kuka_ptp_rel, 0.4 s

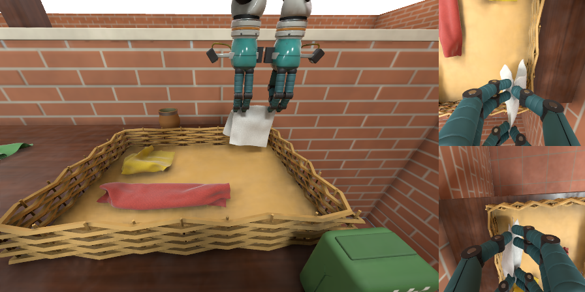R joints 95 42 -76 65 91 -84 -138, 601 -149 165, 8 1 -100, -100 -2 -8, 0, tips 0 -8 144, 12 8 145, -12 8 146. L joints 104 6 -74 28 -92 86 44, 598 -55 166, 9 0 -100, 100 2 9, 0, tips 0 8 143, 12 -8 145, -12 -9 146. Torso joints 478. Base. Head 0 29. Camera 199 0 259, 88 0 -48, 0 -100 0

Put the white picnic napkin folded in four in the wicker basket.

R: PTP_REL {A1 -1.72, A2 -0.48, A3 -0.73, A4 0.26, A5 -5.65, A6 6.75, A7 1.16}
L: PTP_REL {A1 -1.54, A2 -0.44, A3 -2.16, A4 0.06, A5 -3.48, A6 -7.00, A7 0.82}
